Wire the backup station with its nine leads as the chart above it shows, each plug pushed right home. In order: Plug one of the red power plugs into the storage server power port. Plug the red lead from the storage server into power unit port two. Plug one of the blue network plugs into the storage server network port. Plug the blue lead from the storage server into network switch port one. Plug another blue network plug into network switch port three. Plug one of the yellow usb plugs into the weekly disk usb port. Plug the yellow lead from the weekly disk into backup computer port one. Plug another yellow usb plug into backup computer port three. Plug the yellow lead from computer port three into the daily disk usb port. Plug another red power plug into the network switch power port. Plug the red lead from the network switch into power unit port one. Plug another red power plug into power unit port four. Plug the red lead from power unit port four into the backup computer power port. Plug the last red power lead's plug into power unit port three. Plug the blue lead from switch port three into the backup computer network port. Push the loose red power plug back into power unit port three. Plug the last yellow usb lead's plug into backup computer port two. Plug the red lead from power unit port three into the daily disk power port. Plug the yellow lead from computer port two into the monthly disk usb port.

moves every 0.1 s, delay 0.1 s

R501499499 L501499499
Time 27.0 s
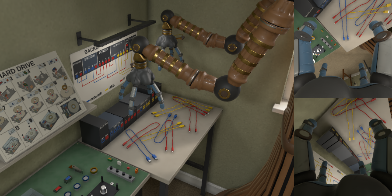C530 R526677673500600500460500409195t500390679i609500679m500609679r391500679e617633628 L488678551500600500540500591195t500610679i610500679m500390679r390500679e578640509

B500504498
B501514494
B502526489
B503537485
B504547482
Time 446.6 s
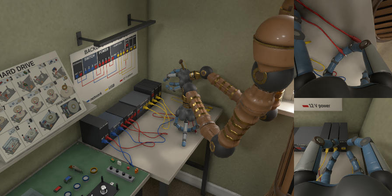C530 R532716681424544547564563544043t500469679i531500679m500532679r468500679e657710576 L553757598501600503598500479004t500513662i639500663m500489661r359500662e578703496

L502488502i492500506
L499481501504503499500i492500505m500506496r507500505
L496476500503508499500i492500505
L490476498502515500500t500493495i492500505m500512492r496500497
L484480495501523501500t500488491i493500504m500519485
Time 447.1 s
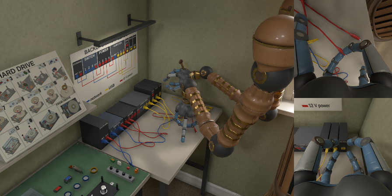C530 R532716681424544547564563544043t500469679i531500679m500532679r468500679e657710576 L552748599502600507595500470004t500513662i627500671m500489661r374500673e576702497

R500499495498500501500 L479486491503530503500t500487489i494500503m500520483r495500497
R499500488495499503500e493501491 L475492489507535507500t500486489r496500497
R498501477489498505500e487502480 L475497488512536511500i496500502r497500498
R496502464483498507500e484501473 L476498488518534514500t500487490i495500502
R494503455478497510500e484500470 L477499489523530514500m501520483
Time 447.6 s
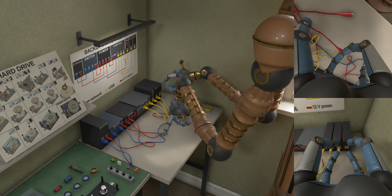C530 R531717674420545540559572536043t500469679i531500679m500532679r468500679e651711566 L539742595496598522559520421002t500512661i620500675m499489661r374500673e577707484

R495504451475496511500e484499468 L479499490526526512500
R493505449474496511500 L480497492527523511500
R493505451474496511500 L480495492527520508500
R493506453475496511500 L479494492527518506500
R493506455476496510500 L478491493528515504500
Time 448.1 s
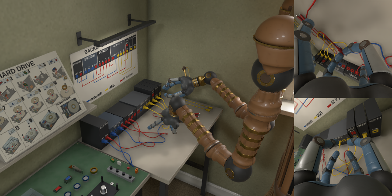C530 R527719646409539514540592499043t500469679i531500679m500532679r468500679e641709545 L528740592499575566512566426002t500512661i616500677m500489661r374500673e591711464

R494505456477495510500e485493474 L477489494529511502500
R494504457478496510500 L477487494529508501500
R494505455477496510500 L473485494529504500500
R493506451475495511500 L469482495530502499500
R493506451475495511500 L466482495528500499500
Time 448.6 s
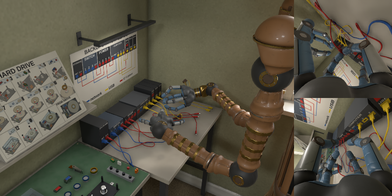C530 R523722620403522493523589460043t500469679i531500679m500532679r468500679e633703528 L514731591511531595499595469002t500512661i616500677m500489661r374500673e590711462

R493506454476496511500e487488475 L466485495522499499500
R494505461479497509500e488489480 L470488496516500499500
R496503473486497506500e493493489 L479492498509500500500
R499501484492498504500 L487496499
hold
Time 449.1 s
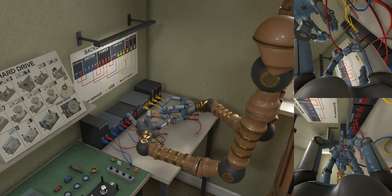C530 R520724599401501484512572432043t500469679i531500679m500532679r468500679e628698517 L498724589511500599500600500002t500512661i616500677m500489661r374500673e580710467

R501500500499499500500
hold
hold
R501499500
hold
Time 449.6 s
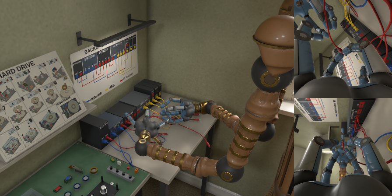C530 R520724598401500483512570430043t500469679i531500679m500532679r468500679e628698517 L498724589511500599500600500002t500512661i616500677m500489661r374500673e580710467

R502499501 L502500501
hold
hold
hold
hold
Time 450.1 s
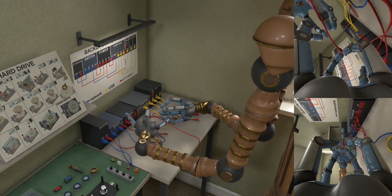C530 R520724599401500483512571430043t500469679i531500679m500532679r468500679e628698518 L498724589511500599500600500002t500512661i616500677m500489661r374500673e580710467

hold
hold
hold
hold
hold
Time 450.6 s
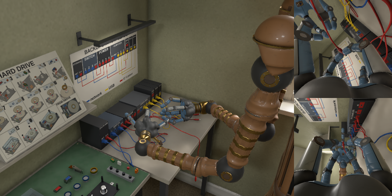C530 R520724599401500483512571430043t500469679i531500679m500532679r468500679e628698518 L498724589511500599500600500002t500512661i616500677m500489661r374500673e580710467

hold
hold
hold
hold
hold
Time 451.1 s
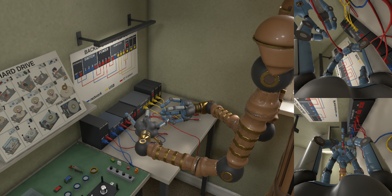C530 R520724599401500483512571430043t500469679i531500679m500532679r468500679e628698518 L498724589511500599500600500002t500512661i616500677m500489661r374500673e580710467

hold
Lm499520483
hold
hold
hold
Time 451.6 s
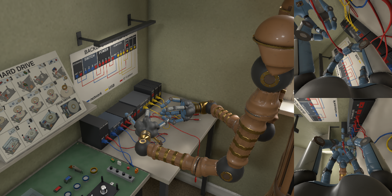C530 R520724599401500483512571430043t500469679i531500679m500532679r468500679e628698518 L498724589511500599500600500002t500512661i616500677m500489661r374500673e580710467

hold
hold
hold
hold
hold
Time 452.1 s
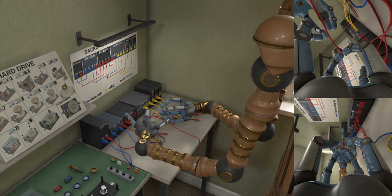C530 R520724599401500483512571430043t500469679i531500679m500532679r468500679e628698518 L498724589511500599500600500002t500512661i616500677m500489661r374500673e580710467

hold
hold
hold
hold
hold
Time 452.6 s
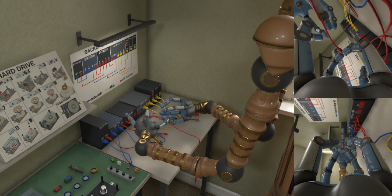C530 R520724599401500483512571430043t500469679i531500679m500532679r468500679e628698518 L498724589511500599500600500002t500512661i616500677m500489661r374500673e580710467

hold
hold
hold
hold
hold
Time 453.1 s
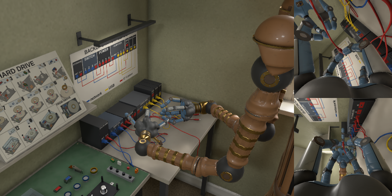C530 R520724599401500483512571430043t500469679i531500679m500532679r468500679e628698518 L498724589511500599500600500002t500512661i616500677m500489661r374500673e580710467

hold
hold
hold
hold
hold
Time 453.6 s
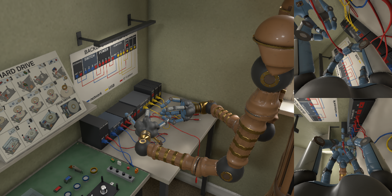C530 R520724599401500483512571430043t500469679i531500679m500532679r468500679e628698518 L498724589511500599500600500002t500512661i616500677m500489661r374500673e580710467

hold
hold
hold
hold
hold
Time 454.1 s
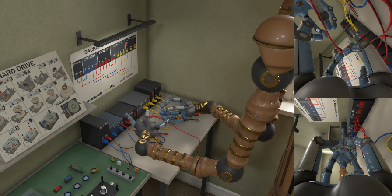C530 R520724599401500483512571430043t500469679i531500679m500532679r468500679e628698518 L498724589511500599500600500002t500512661i616500677m500489661r374500673e580710467

hold
hold
hold
hold
hold
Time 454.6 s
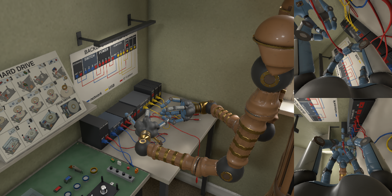C530 R520724599401500483512571430043t500469679i531500679m500532679r468500679e628698518 L498724589511500599500600500002t500512661i616500677m500489661r374500673e580710467

hold
hold
hold
hold
R501499499t500501500i499500500m500499500r501500500
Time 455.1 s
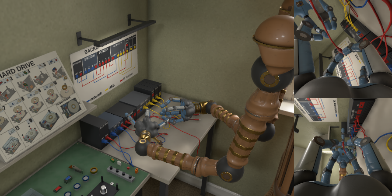C530 R520724599401500483512571430043t500469679i531500679m500532679r468500679e628698518 L498724589511500599500600500002t500512661i616500677m500489661r374500673e580710467

R499500496500501501500t500505500i495500500m500494500r506500500
R497501492500502502500
R492501486500503502500t500505500i494500500m500494500r506500500
R487502482500504503500t500505500i494500500m500494500r506500500
R482501481500504503500t500502499i497500498m500496498r503500498
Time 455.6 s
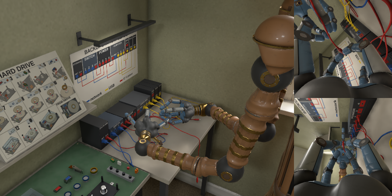C530 R517724594401498486508571430032t500474679i526500679m500526679r474500679e627695512 L498724589511500599500600500002t500512661i616500677m500489661r374500673e580710467

R479500482500503502500t500507497i489500495m500488495r511500495
R481500487t500502500i497500499m500497499r503500499e490493493
R485499493t500506498i491500497m500491497r509500497
R490498497t500509496i488500494m500488494r513500494
R495499499t500499500i502500501m500501501r498500501
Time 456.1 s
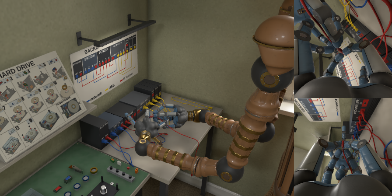C530 R506725587401495490504571430016t500481677i517500676m500516676r483500676e623692509 L498724589511500599500600500002t500512661i616500677m499489661r374500673e580710467

Rt500496503i507500504m500508504r492500504
Rm500511506r489500506
Rt500499502i502500503m500502503r497500503
Rt500505500i497500501m500496501r504500501
Rt500506500i495500500m500494500
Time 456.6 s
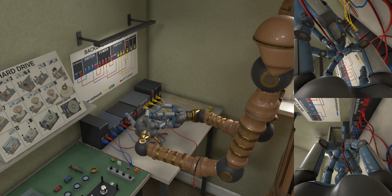C530 R505725587401495490504571430021t500479679i520500679m500520680r479500679e622692509 L498724589511500599500600500002t500512661i616500677m499489661r374500673e580710467

Rt500506500i494500500m500493499r506500499
Rt500505500i494500500m500493499r506500499
Rt500505500i494500500m500494500r506500500
Rt500505500i494500500m500494500r505500500
Rt500500499i493500499m500494499r506500499
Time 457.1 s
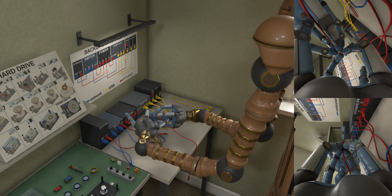C530 R506725587401495490504571430005t500487680i513500680m500512680r487500680e622692509 L498724589511500599500600500002t500512661i616500677m499489661r374500673e580710467

Rt500500499i498500499m500498499r507500499
Rt500509495i488500493m500488493r512500494
Rt500517492i478500486m500478486r521500487
Rt500519490i474500483m500474483r524500483
Rt500515492i479500487m500479487r520500487
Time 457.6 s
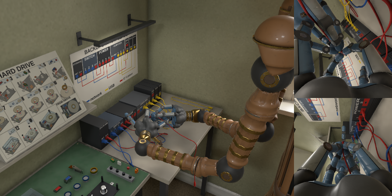C530 R506725587401495490504571430001t500489679i511500680m500510680r490500680e623692509 L498724589511500599500600500002t500512661i616500677m499489661r374500673e580710467

hold
Rm500478486r520500486
Rt500515491i478500486
hold
Rm500477485r522500486
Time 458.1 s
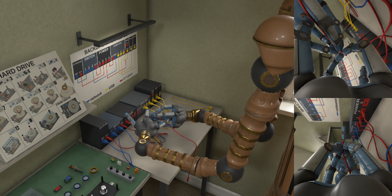C530 R506725587401495490504571430001t500490679i510500679m500510680r490500679e622692509 L498724589511500599500600500002t500512661i616500677m499489661r374500673e580710467

Rt500516490i477500485m500476484r522500485
Rr523500485
Ri476500484m500475484
Rt500517490m500475483r524500484
Ri475500484m500474483
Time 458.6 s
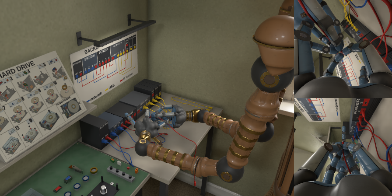C530 R506725587401495490504571430000t500490679i510500679m500510680r490500679e622692509 L498724589511500599500600500002t500512661i616500677m499489661r374500673e580710467

Rt500517489i475499483m500474482r525500483
Rt500518489i474499483m500473482
hold
Ri473500482m500472481r526500482
Rt500519488i472500481r527500481 Lt500493495m500512491r499500499
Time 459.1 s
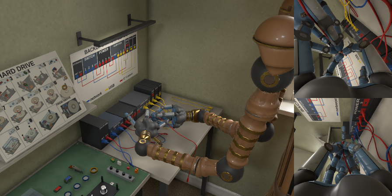C530 R506725587401495490504571430000t500490679i510500679m500510680r490500679e622692509 L498724589511500599500600500002t500512661i616500677m499489661r374500673e580710467

Rm500471480 Lt500499499m500501499r499500500
Lt500501500m500499500
Lt500501500m500499500r498500499
Lt500502499m500498499
Lt500502500m500498500r501500501
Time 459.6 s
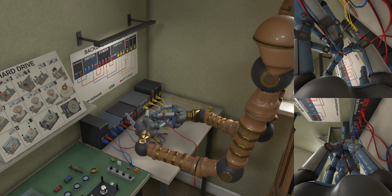C530 R506725587401495490504571430000t500490679i510501679m500510680r490500679e622692509 L498724589511500599500600500006t500514662i616500677m500488661r373500672e580710467

Lt500509500i511500494m500491501r493500496
Lt500510501i517500491m500489502r487500491
Lt500507501i517500490
Lt500501501i516500490m500496501r493500494
Li506500496r495500496
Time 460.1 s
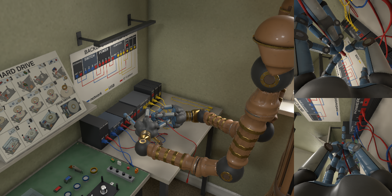C530 R505725587401495490504571430000t500490679i510501679m500510680r490500679e623692509 L498724589511500599500600500027t500524662i631500669m499477662r364500666e580710467

R501499500 Li508500495m500501500r495500496
L502499498i509500493r493500494
L502499493i512500491r495500496
R500499501502501500500 L501499485500500499500i515500488r495500496
R499499503506502498500 L499497477498500498500i514500488
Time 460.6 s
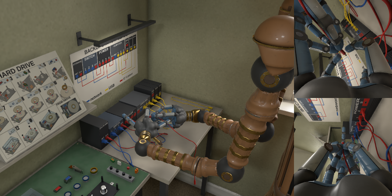C530 R506725587401495490503571430000t500490679i510501679m500510680r490500679e623691508 L497724587510500600500600500025t500522663i636500666m499478663r361500664e581710466

R498500507511502496500 L498492472495498496500i514500487r495500496
R496501511517504494500 L496485469491496491500i514499487r496500496
R496502513522506492500 L495481473488493485500
R496502514525507491500 L494480481487491479500i502500498
R496502515525507490500 L495480486488490476500i497500502
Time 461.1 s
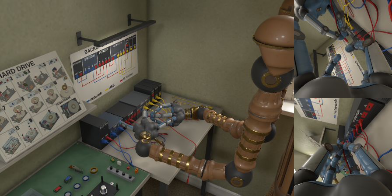C530 R504726592400508499508589455000t500490679i510501679m500510680r490501679e625692507 L495718572502515599520597485025t500522663i650500653m499478663r355500658e589711461

R496503515526507490500 L496482490490489473500i496500504
R496502515527508490500e500496492 L496484492492487470500i499500501
R496503515526508490500 L497485493493485469500i503500497
R495503514526508490500 L497485493494484469500i501500499
R495504514526508490500 L497486494495484470500i501500499
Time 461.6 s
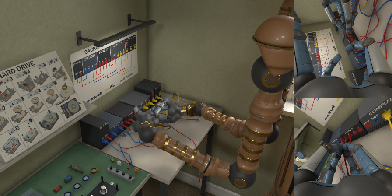C530 R501729602405523520523597501000t500490679i510501679m500510680r490500679e627691504 L491710566492534594572567482025t500522663i645500658m499478663r354500658e590711460

R494508515526508490500 L497486494496482470500i502500498
R492512515526508491500 L498487493496480470500
R490517515524507491500 L498488493497478470500
R488521514521506492500 L497490493498477471500
R488521513517505494500 L497492493499475471500
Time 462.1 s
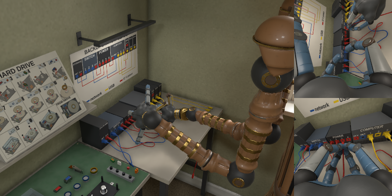C530 R495735611413524544543580542000t500490679i510501679m500510680r490500679e631697512 L489704562481548585598514514025t500522663i644500659m500478663r354500658e588711461

R490520511512504496500 L497493493500473471500
R493516508508503497500 L497495493501472472500
R496510505 L497496493502471473500
R498505503 L497497493503472475500
L497498493503474478500
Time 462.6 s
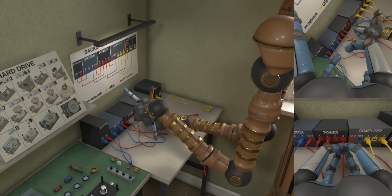C530 R490744616417520552550569552000t500490679i510501679m500510680r490500679e632702523 L486702557469561573570463561025t500522663i644500659m499478663r354500658e586711463

L499499494503478483500
L500499497502485489500
L500499498500491494500
hold
L501499501500500500500
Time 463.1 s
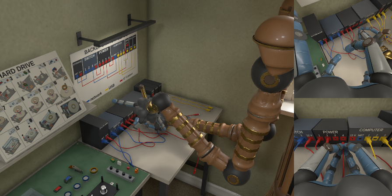C530 R490744616417521552550569552000t500490679i510501679m500510680r490500679e632702523 L484702555463567565538447576025t500522663i644500659m499478663r354500658e585711464

hold
L501499500500500500500
hold
hold
hold
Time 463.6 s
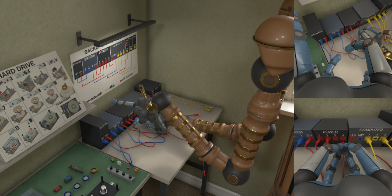C530 R490744616417521552550569552000t500490679i510501679m500510680r490500679e632702523 L484702555463567565538447576025t500522663i644500659m499478663r354500658e585711464

hold
hold
hold
hold
hold
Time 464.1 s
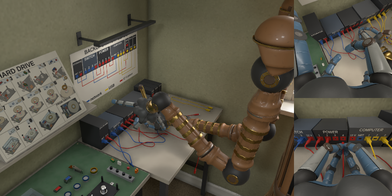C530 R490744616417521552550569552000t500490679i510501679m500510680r490500679e632702523 L484702555463567565538447576025t500522663i644500659m499478663r354500658e585711464

hold
hold
hold
hold
hold
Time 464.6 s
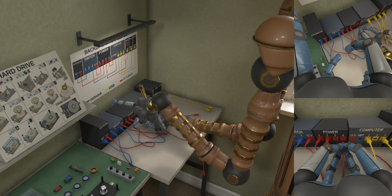C530 R490744616417521552550569552000t500490679i510501679m500510680r490500679e632702523 L484702555463567565538447576025t500522663i644500659m499478663r354500658e585711464

hold
hold
hold
hold
hold
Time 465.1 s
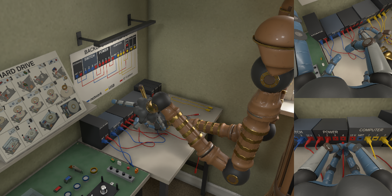C530 R490744616417521552550569552000t500490679i510501679m500510680r490500679e632702523 L484702555463567565538447576025t500522663i644500659m499478663r354500658e585711464

hold
hold
hold
hold
hold
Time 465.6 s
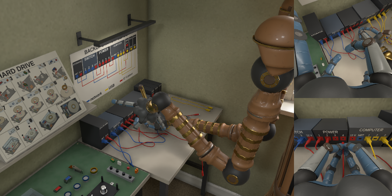C530 R490744616417521552550569552000t500490679i510501679m500510680r490500679e632702523 L484702555463567565538447576025t500522663i644500659m499478663r354500658e585711464

hold
hold
hold
hold
hold
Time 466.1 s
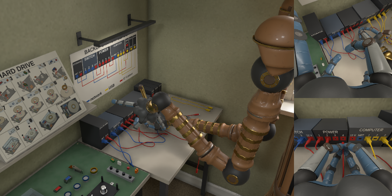C530 R490744616417521552550569552000t500490679i510501679m500510680r490500679e632702523 L484702555463567565538447576025t500522663i644500659m499478663r354500658e585711464

hold
hold
hold
hold
hold
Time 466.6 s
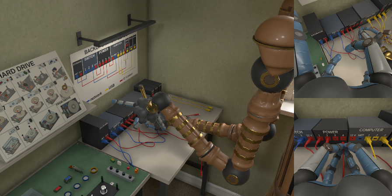C530 R490744616417521552550569552000t500490679i510501679m500510680r490500679e632702523 L484702555463567565538447576025t500522663i644500659m499478663r354500658e585711464

hold
hold
hold
hold
hold
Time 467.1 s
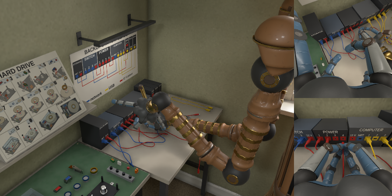C530 R490744616417521552550569552000t500490679i510501679m500510680r490500679e632702523 L484702555463567565538447576025t500522663i644500659m499478663r354500658e585711464

hold
hold
hold
hold
hold
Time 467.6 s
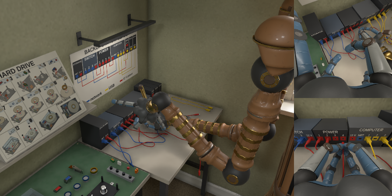C530 R490744616417521552550569552000t500490679i510501679m500510680r490500679e632702523 L484702555463567565538447576025t500522663i644500659m499478663r354500658e585711464

hold
hold
hold
hold
hold
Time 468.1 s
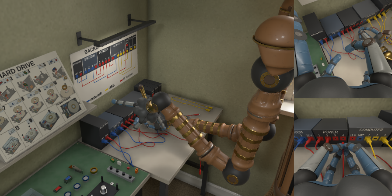C530 R490744616417521552550569552000t500490679i510501679m500510680r490500679e632702523 L484702555463567565538447576025t500522663i644500659m499478663r354500658e585711464

hold
hold
hold
hold
hold
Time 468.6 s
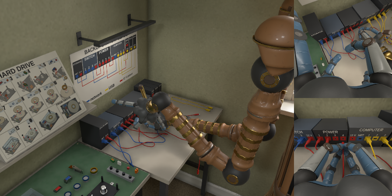C530 R490744616417521552550569552000t500490679i510501679m500510680r490500679e632702523 L484702555463567565538447576025t500522663i644500659m499478663r354500658e585711464

hold
hold
hold
hold
hold
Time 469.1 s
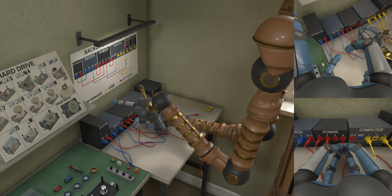C530 R490744616417521552550569552000t500490679i510501679m500510680r490500679e632702523 L484702555463567565538447576025t500522663i644500659m499478663r354500658e585711464

hold
R499497501501501500500
R496496502501502501500
R496497503
R497498503500501501500
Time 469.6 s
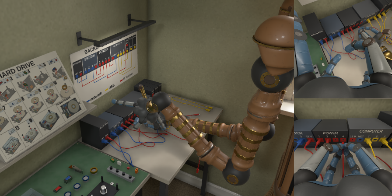C530 R489743617418520554551569552000t500490679i510501679m500510680r490500679e630701524 L484702555463567565538447576025t500522663i644500659m499478663r354500658e585711464

hold
R501498501
hold
hold
hold
